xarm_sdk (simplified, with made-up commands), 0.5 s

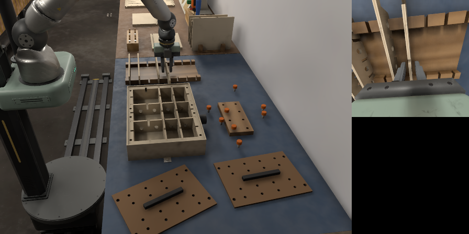R 539 129 794, -1 0 -100, 100 -2 -1, 24. Base. Camera 397 -1096 1458, 12 79 -60, 99 -14 1
arm.set_servo_cartesian([539.0, 129.3, 794.4, -179.6, 0.2, 88.7])
arm.set_gripper_position(188)
base.move(0.0, 0.0, 0.0)

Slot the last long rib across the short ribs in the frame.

arm.set_servo_cartesian([539.0, 129.0, 788.6, -180.2, 0.2, 88.7])
arm.set_gripper_position(2)
base.move(0.0, 0.2, 0.0)
